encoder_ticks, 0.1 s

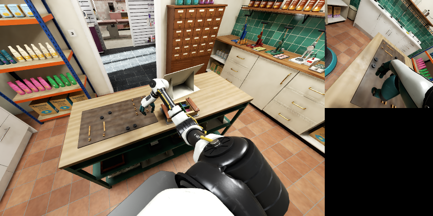R joints 32 27 82 61 -100 -63, 511 -311 117, 1 1 -100, 33 94 1, 35, tips 15 22 124, 24 72 125, 6 72 125, -10 40 66, -21 39 59. Torso joints 429. Base. Head -40 46. Camera 55 -57 693, 53 -45 -72, -64 -77 0
2408,2353,2985,2747,909,1331,35,15,22,124,24,72,125,6,72,125,-10,40,66,-21,39,59,429,0,0,2048,1593,2569

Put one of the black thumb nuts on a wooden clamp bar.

2429,2245,2997,2647,893,1357,35,15,22,124,24,71,125,6,71,125,-10,40,65,-21,39,59,429,0,0,2048,1593,2568
